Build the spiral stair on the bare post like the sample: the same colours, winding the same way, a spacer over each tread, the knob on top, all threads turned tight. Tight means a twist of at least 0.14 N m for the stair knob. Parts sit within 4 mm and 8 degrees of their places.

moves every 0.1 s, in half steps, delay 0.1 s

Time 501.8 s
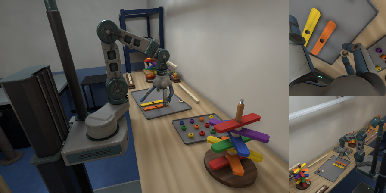C525 R517598459500600501516501401140t500374636i532500663m500533663r374500636e454501444

R535442412
R535444412
R537442412
R537442412
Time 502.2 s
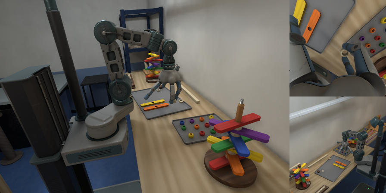C525 R524586441500600501516501401140t500374636i532500663m500533663r374500636e454501440

R535442412e533498491
R535444412
R537444413
R537444412
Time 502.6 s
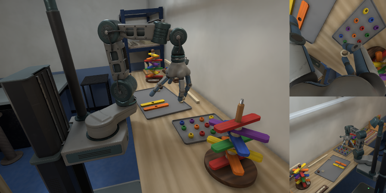C525 R531574422500600501516501401140t500374636i532500663m500533663r374500636e460501438

R538442412
R537442413
R537444413
R535444412
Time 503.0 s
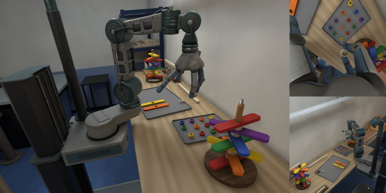C525 R539562404500600500516500401140t500374636i532500663m500533663r374500636e470500431

R537442412
R537444412
R540450411
R540458406
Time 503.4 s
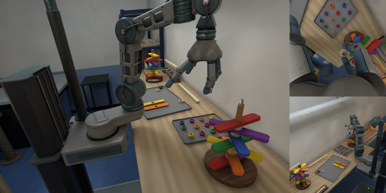C525 R546550385500600500516500401140t500374636i532500663m500533663r374500636e483501420

R539464403
R543476401
R543488401
R538498410
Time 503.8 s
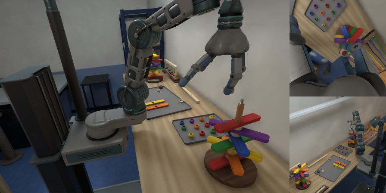C525 R554543365500600500516500401140t500374636i532500663m500533663r374500636e497504403

R533504425
R525506448e526516446
R515506467
R508502484
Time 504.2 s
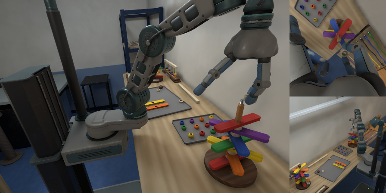C525 R560543351499600500516500401140t500374636i532500663m500533663r374500636e506509388

hold
hold
hold
hold
hold
